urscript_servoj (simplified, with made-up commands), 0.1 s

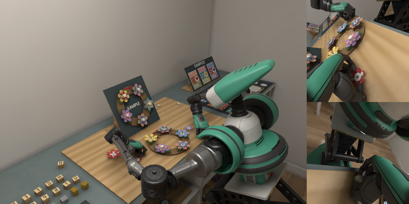R joints 107 48 -87 124 126 -82 -75, 324 -69 6, 0 0 -100, -87 50 0, 7, tips 18 30 106, 18 61 107, 6 43 72, -10 40 64, -22 39 58. L joints 103 80 -82 100 127 -85 -79, 467 313 7, 0 -2 -100, 14 99 -2, 23, tips 17 -20 106, 17 -73 108, 7 -44 71, -10 -41 63, -21 -40 57. Torso joints 111. Base. Camera -261 983 829, 60 -66 -45, -75 -67 -2
right: servoj([1.8706, 0.8415, -1.5146, 2.1724, 2.2057, -1.4364, -1.3145])
right: rq_move(236)
right: set_thumb([0.018, 0.030, 0.106])
right: set_index([0.018, 0.061, 0.107])
right: set_middle([0.006, 0.043, 0.072])
right: set_ring([-0.010, 0.040, 0.064])
right: set_little([-0.022, 0.039, 0.058])
left: servoj([1.7932, 1.3921, -1.4333, 1.7440, 2.2139, -1.4789, -1.3773])
left: rq_move(193)
left: set_thumb([0.017, -0.020, 0.106])
left: set_index([0.017, -0.073, 0.108])
left: set_middle([0.007, -0.044, 0.071])
left: set_ring([-0.010, -0.041, 0.063])
left: set_little([-0.021, -0.040, 0.057])
set_torso([0.111])
set_base([0.000, 0.000, 0.0000])

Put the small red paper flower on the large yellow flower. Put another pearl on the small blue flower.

right: servoj([1.8990, 0.8398, -1.5011, 2.1698, 2.2378, -1.4503, -1.3036])
right: rq_move(243)
right: set_thumb([0.018, 0.032, 0.105])
right: set_index([0.018, 0.059, 0.107])
right: set_middle([0.006, 0.043, 0.071])
right: set_ring([-0.010, 0.041, 0.063])
right: set_little([-0.021, 0.040, 0.057])
left: servoj([1.7973, 1.3926, -1.4306, 1.7444, 2.2151, -1.4831, -1.3741])
left: rq_move(200)
left: set_thumb([0.017, -0.022, 0.106])
left: set_index([0.017, -0.071, 0.107])
